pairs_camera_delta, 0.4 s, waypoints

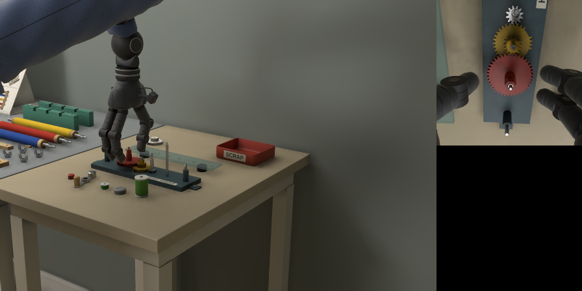R -225 8 1509, -3 96 29, -55 23 -80, 69, tips 0 -47 176, 15 45 178, -15 45 178. Base. Camera 506, 2 -96 -29

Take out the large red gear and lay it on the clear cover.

position x=+1 y=+24 z=+8 rotation rx=-0.4 ry=-0.4 rz=-0.3 grip=+1 thumb thumb_x=+0 thumb_y=+0 thumb_z=+0 index index_x=+0 index_y=+0 index_z=+0 middle middle_x=+0 middle_y=+0 middle_z=+0 | base forward=+0 left=+0 turn_left=+0.0
